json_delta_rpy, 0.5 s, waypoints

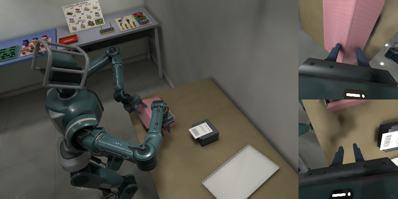R 428 -226 137, 10 1 -100, 99 3 10, 30. L 393 37 107, 55 4 -84, -84 -2 -55, 50. Base. Camera 135 -969 1113, 22 71 -67, 91 -40 -12

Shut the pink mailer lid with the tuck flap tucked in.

{"right": {"position": {"x": 0.2, "y": -0.1, "z": 0.3}, "rotation": {"roll": 0.1, "pitch": 0.0, "yaw": 0.3}}, "left": {"position": {"x": -7.9, "y": -1.9, "z": -12.6}, "rotation": {"roll": -0.9, "pitch": 22.6, "yaw": 0.0}, "grip": 0.46}, "base": {"forward": 0.1, "left": 0.0, "turn_left": 0.0}}
